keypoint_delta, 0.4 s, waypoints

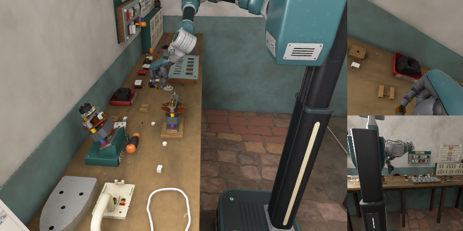R -61 449 1005, 0 100 0, -88 0 48, 3, tips 15 34 124, 16 59 125, 7 45 63, -10 43 56, -22 41 51. Base. Camera 1375, 0 51 86, 100 0 0

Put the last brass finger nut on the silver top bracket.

R540470440498500507502500493t501511497i501490497m500500500r500499500l501499500 B500500500
